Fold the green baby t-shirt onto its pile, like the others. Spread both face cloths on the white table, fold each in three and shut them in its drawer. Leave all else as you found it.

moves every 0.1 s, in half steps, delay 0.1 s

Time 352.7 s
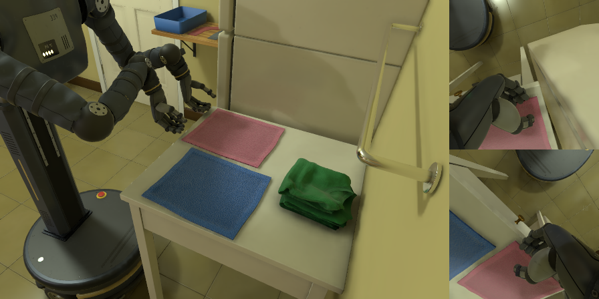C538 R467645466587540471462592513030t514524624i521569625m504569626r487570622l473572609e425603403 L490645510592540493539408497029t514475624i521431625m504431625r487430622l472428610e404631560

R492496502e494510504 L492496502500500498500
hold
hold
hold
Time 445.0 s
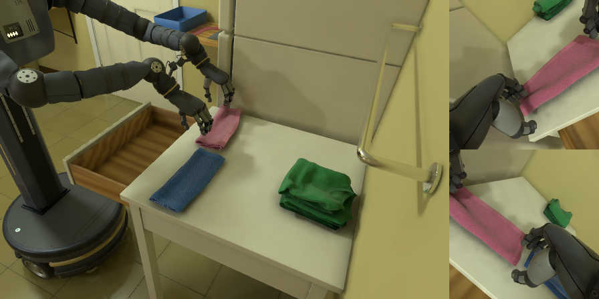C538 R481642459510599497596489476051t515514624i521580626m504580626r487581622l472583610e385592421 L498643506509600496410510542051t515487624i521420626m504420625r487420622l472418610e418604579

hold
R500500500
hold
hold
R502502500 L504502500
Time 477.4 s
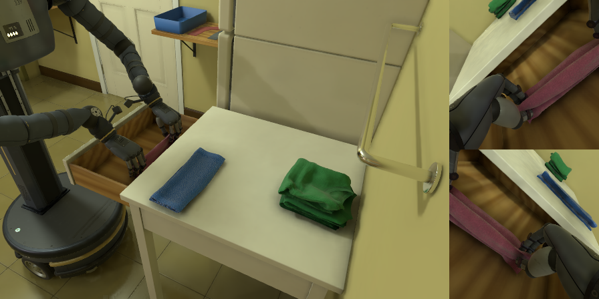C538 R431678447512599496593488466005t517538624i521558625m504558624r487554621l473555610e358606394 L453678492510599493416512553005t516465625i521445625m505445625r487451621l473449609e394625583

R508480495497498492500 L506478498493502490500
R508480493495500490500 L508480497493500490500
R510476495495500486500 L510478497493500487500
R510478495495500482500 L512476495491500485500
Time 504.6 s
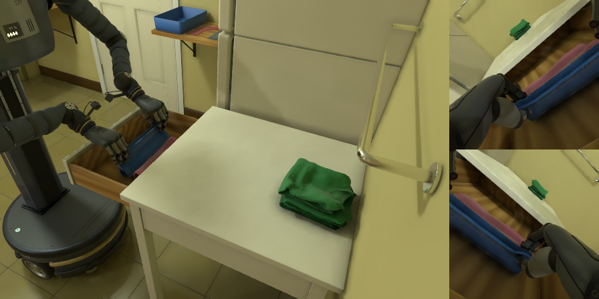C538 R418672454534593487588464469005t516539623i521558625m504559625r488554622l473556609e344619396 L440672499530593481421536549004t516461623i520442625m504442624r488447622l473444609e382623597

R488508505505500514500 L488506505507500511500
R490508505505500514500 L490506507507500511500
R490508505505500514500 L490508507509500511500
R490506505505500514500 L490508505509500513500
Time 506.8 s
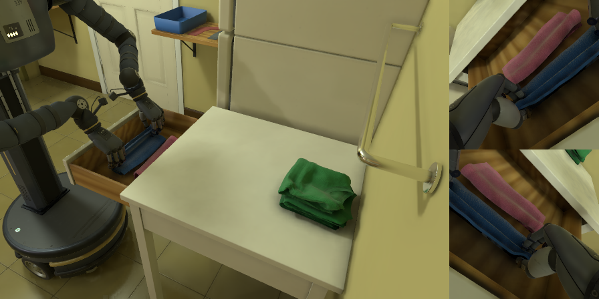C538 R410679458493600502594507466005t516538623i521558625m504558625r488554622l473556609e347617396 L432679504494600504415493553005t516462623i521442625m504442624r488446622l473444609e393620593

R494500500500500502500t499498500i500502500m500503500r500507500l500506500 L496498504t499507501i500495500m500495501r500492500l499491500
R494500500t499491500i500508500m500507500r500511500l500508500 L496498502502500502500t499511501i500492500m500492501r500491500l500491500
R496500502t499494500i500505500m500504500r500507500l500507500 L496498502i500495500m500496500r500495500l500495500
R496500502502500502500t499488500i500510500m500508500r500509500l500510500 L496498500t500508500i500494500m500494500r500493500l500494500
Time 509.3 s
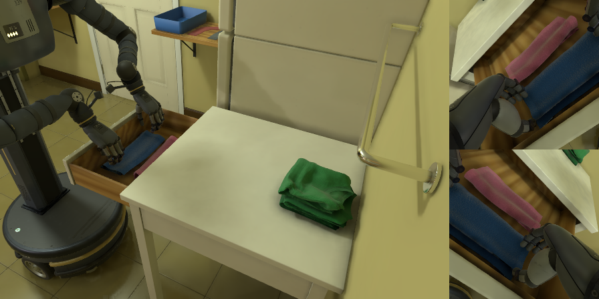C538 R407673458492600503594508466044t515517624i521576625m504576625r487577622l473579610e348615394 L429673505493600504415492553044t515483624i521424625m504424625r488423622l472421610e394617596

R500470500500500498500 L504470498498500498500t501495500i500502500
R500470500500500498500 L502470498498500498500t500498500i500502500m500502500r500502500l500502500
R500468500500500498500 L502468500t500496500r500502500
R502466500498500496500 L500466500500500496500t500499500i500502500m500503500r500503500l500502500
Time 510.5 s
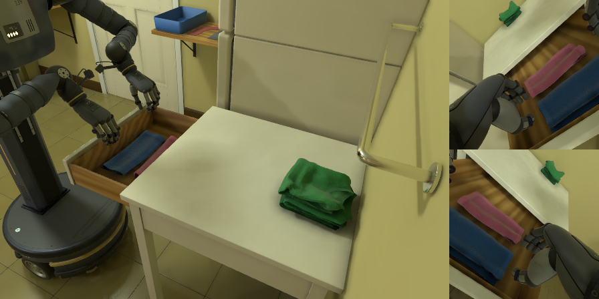C538 R408650455506600498594494466045t515517624i521577625m504577625r487577622l473579610e350609390 L428651505511599494415513551028t515473624i521430625m504430625r488431622l472430610e393612602

R496468472495500484500 L474472506486498477500t500494498i500504499m500503499
R496470472495500486500 L470480506486498477500t500497500i500504500m500505500r500504500l500503500
R498476472495500486500e484482477 L469490508486498475500
R500482472495500486500t500499500i500501500m500501500e482482477 L465498509486498473500t500500501i500502501m500504501r500503500l500504500
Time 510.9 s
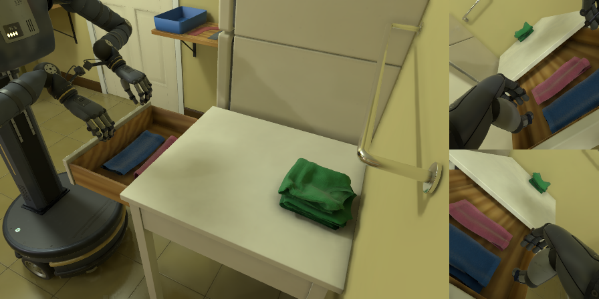C538 R407644449517598494593482466045t515517624i521577625m504577625r487578622l473580610e346606385 L422646507529594484418533547020t515470624i521434625m504435625r488435622l472433610e384612608

R500486472495500488500 L456506507486496473500t500498500i500504500m500503500
R498490472497500492500r500501500l500501500 L448512508486496473500i500501500m500501500r500503500l500504500
R498490472498500494500t500499501 L444516508486498473500t501492498i500504499m500502499
R500490472498500494500i500501500 L442518509486498473500t500497500i500504500m500504500r500504500l500503500e441506511
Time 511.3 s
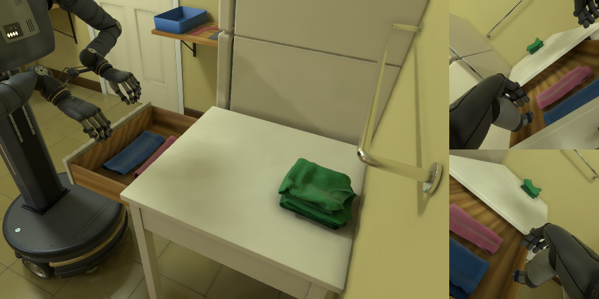C538 R407641443524597492591475467047t514516624i521578625m504578625r487578622l473581610e341603380 L412648508548584475426554540015t515468624i521437625m504438625r488438622l472437610e370614612

R502492474498500494500 L444520508486496473500t500498500m500504500e448510504
R502492474498500494500 L450522506486496473500t499500501i500503500m500504500r500503500l500503500
R500492472497500492500 L458524501486498473500t499498501i500503500m500503500r500502500
R500492472497500492500t501499500m500501500r500501500l500501500 L466526497488498475500t499500500i500501500m500501500r500502500l500502500
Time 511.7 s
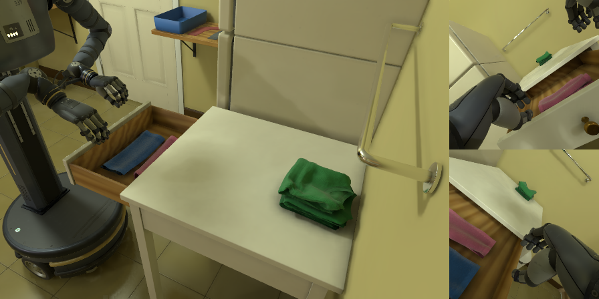C538 R408639437529595490590470468048t514515625i521579625m504578625r487579622l473581610e336600377 L402653509564570468437571531008t515465624i521441625m504442625r488442622l472440610e359617612

R500496474498500494500 L473532494490498479500t501494498i500504499m500502499
R502496474498500494500i500501500 L477540494491500483500t500495500i500504500m500505500r500505500l500505500
R502496474498500494500 L482544495493500485500t500497500r500505500l501506500
R500494474498502494500e481482487 L484546495493500485500t500499501i500503501r500505500
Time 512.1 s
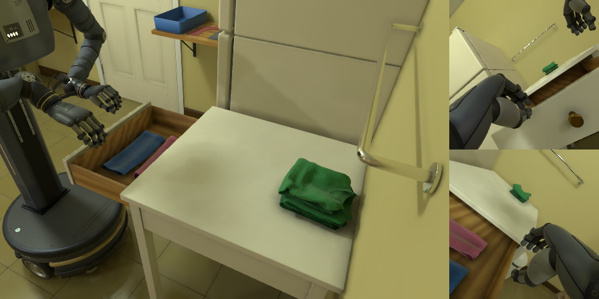C538 R408638432532594488588466468050t515514625i521579625m504579625r487579622l473582610e332598374 L397659508572559464447581526000t515461624i521445625m504446625r488445622l472443610e356621608

R500496476500500494500 L485544493493500485500t500497500i500504500m500503500
R500498476500500494500m500501500r500501500 L489540493493500487500i500504500
R500498476498500496500 L496534494495500488500t500499500i500502500m500501500
R502498478498500496500 L500528494495500492500t501493498i500505498m500503499
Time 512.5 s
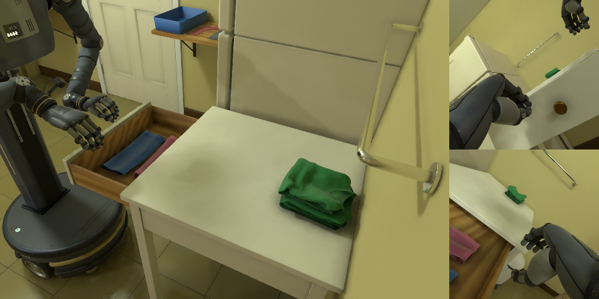C538 R408637425536592487587461469050t515514625i521579625m504580625r487580622l473582610e326594371 L394669506579547461458588521000t515459624i521448626m504449625r488449622l473447610e353627600

R502498480498500496500 L503524492498500494500t501487495i499508496m500504498
R501498482498500496500t500499500i500501500l499501500 L507520489498500496500t502484494i499509496m501504498
R501500482500500496500 L511516489t501493498i499505499m500501500
R501500482500500496500 L513514489500500498500t501498499i500503499m501500500
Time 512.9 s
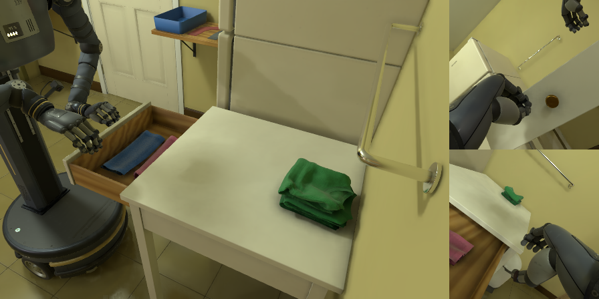C538 R409637421539591486585458469051t515514625i521580625m504580625r487580622l472582610e322592370 L396673504581544460461590519000t515457624i521448626m504451625r488449622l473447610e353630596

R501500484500500496500 L513514491500500496500t500499499i500503499
R501500488498500496500 L511510493
R500500494 L508504495
R500500498 Lm499500500
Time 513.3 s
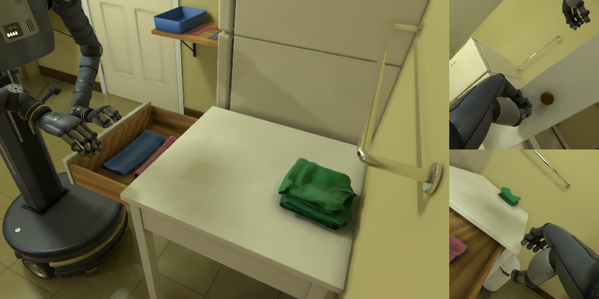C538 R409637418541590485584456470051t515514625i521580625m504580625r487580622l472583610e320591369 L398675502581542460462591519000t514460624i521451625m505451625r488449622l473447610e354632593

hold
hold
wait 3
R500498502 Li501499500
hold
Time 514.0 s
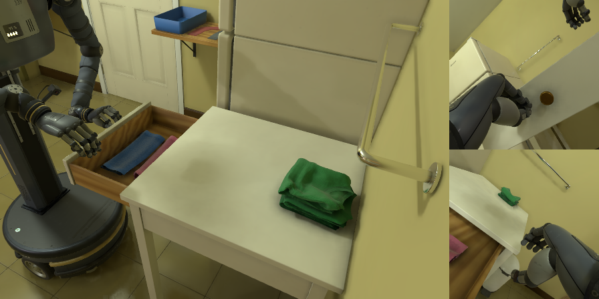C538 R409637418541590485584456470051t515514625i521580625m504580625r487580622l472583610e320591369 L398675502581542460462591519000t514460624i521451625m504451625r488449622l473447610e354632593

Lt501496499
hold
L500502500
L502504500498498498500
L502506498498498496500
L504508498498500494500
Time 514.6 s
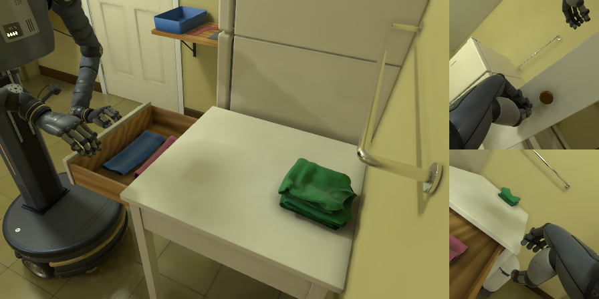C538 R409637418541590485584456470051t515514625i521580625m504580625r487580622l472583610e320591369 L399676502582541460463591518000t514460624i522451625m504451625r488449622l473447610e354633592

L506508498498500494500
L506506496498500496500t500496498
L506504496498500496500
L508502495i500498500
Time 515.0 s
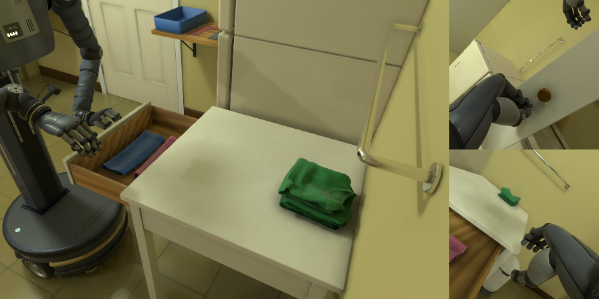C538 R409637418541590485584456470051t515514625i521580625m504580625r487580622l472583610e320591369 L400677502583538460466593517000t514460624i522451625m504451625r488449622l473447610e355634590

L512500495
L514500495
L512500495
L517502493t501496499
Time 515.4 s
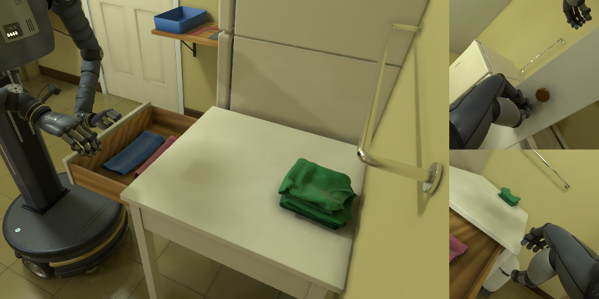C538 R409637419542590485584456470051t515514625i521580625m504580625r487580622l472583610e320591369 L402677501584537459467593516000t514461624i521452625m504451625r488449622l473447610e356634589

L523502490t501496499
L531502488
L537504485i501495501
L539504483
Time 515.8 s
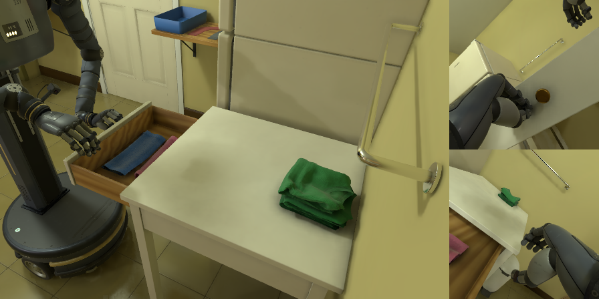C538 R409636419542590485584456470051t515514625i521580625m504580625r487580622l472583610e320591369 L404677500584537459467593516000t513462624i521454624m504452624r488449622l473447610e357635588

L539504483
L539504483t501496498
L541502483i501494501
L545504480
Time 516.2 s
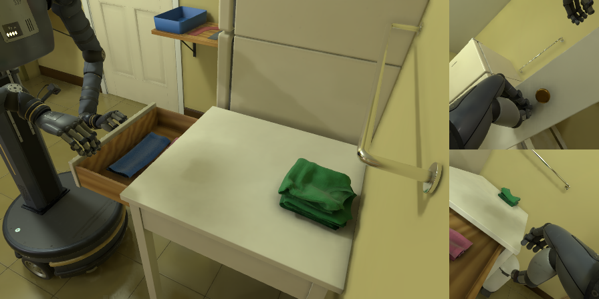C538 R409636419542590485584456470051t515514625i521580625m504580625r487580622l472583610e320591369 L409677497584536459467593516000t513462624i521454624m504452624r488449622l473447610e360636586

L547504480
L547504480i502493502
L548504478t500496499i502493502
L550504478i502493502
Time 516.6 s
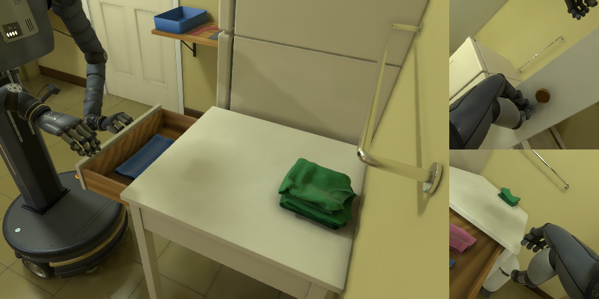C538 R409636419542590485584456470051t515514625i521580625m504580625r487580622l472583610e320591369 L415677494584536459467593516000t513463623i521455624m504452624r488449622l473447610e363637583

L550502476i502493502
L552502476
L554502476
L554502476m500498501
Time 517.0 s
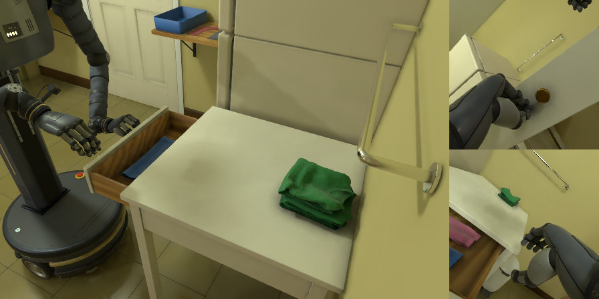C538 R409636419542590485584456470051t515514625i521580625m504580625r487580622l472583610e320591369 L423677490584537459467593516000t513463624i521455624m504453624r488449622l473447610e367637579

L554502474
L556502474
L556502474
L556502474i502492502
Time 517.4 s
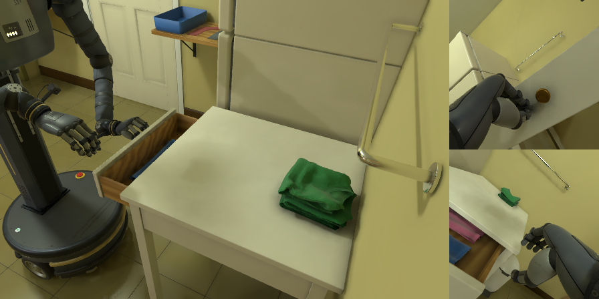C538 R409636419542590485584456470051t515514625i521580625m504580625r487580622l472583610e320591369 L432677486584537459467593516000t513463624i521455624m504453624r488449622l473447610e371638574

L556502474i502492502
L558502473i502492502
L556502474i502492502
L556502474
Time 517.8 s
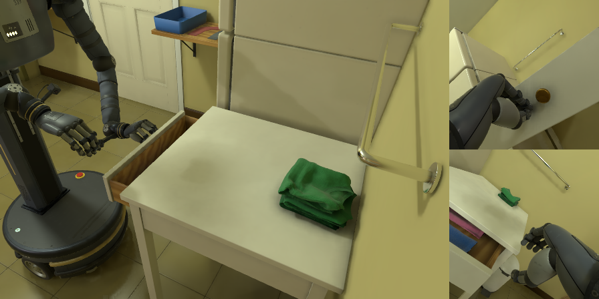C538 R409636419542590485584456470051t515514625i521580625m504580625r487580622l472583610e320591369 L441677482584537459467593516000t513463624i521455624m504453624r488449622l473447610e376638569

L554502474
L552502476i502491502
L552502476t500496498i502491502
L550502476i502491502
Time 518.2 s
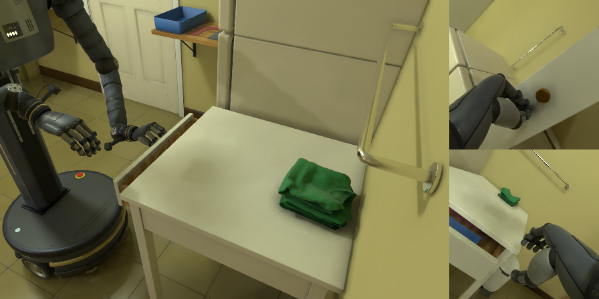C538 R409636419542590485584456470051t515514625i521580625m504580625r487580622l472583610e320591369 L450677477584537459467593516000t513463624i521455624m504453624r488449622l473447610e380638563

L548502478i502491502
L546502478i502491502
L546502478i502491502
L543502481i502491502
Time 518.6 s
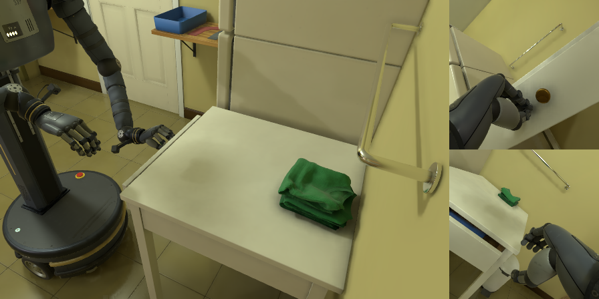C538 R409636419542590485584456470051t515514625i521580625m504580625r487580622l472583610e320591369 L458677474584537459467593516000t512463623i521456624m504453624r488449622l473447610e384637557

L539502483t500497499i502491502
L529502488i502491502
Li502491502
Li502491502
